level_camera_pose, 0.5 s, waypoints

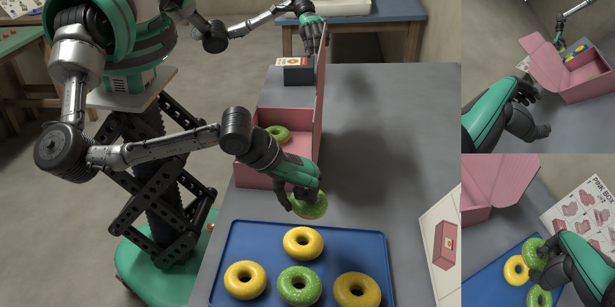R 77 516 565, 1 100 -2, 98 0 18, 10, tips 16 30 123, 15 64 125, 7 45 63, -10 42 57, -22 41 51. L 209 459 1205, 5 86 -50, -8 50 86, 50, tips 15 -14 124, 21 -79 125, 4 -79 126, -13 -80 122, -28 -82 109. Base. Camera 1442, -6 56 82, 99 10 0
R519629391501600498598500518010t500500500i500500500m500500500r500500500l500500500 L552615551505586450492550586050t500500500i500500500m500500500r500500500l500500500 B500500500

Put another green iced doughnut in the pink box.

R506628420500600499598500519000t501509498i501490497r500501499l501499500 Li500499501r500499500l500501500
